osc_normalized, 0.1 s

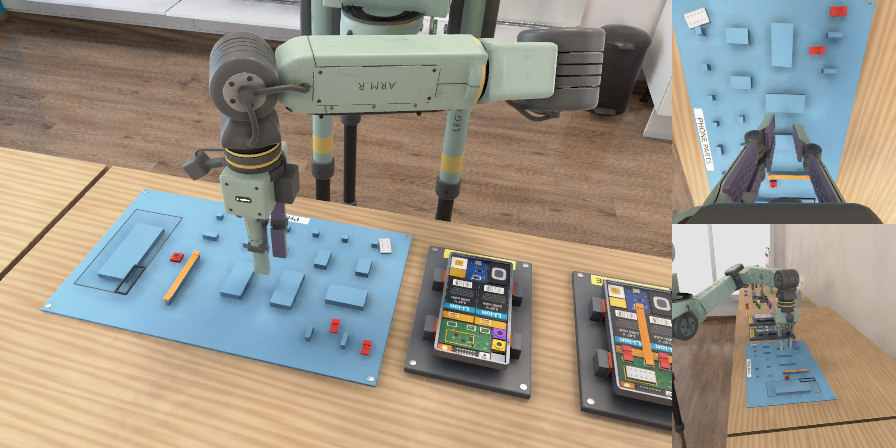R 627 -64 930, 0 1 -100, 100 3 0, 23. Camera 1107 159 1433, -73 -20 -66, -26 97 0

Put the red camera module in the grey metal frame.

[-0.023, -0.158, 0.001, 0.000, 0.000, 0.000, 0.62]
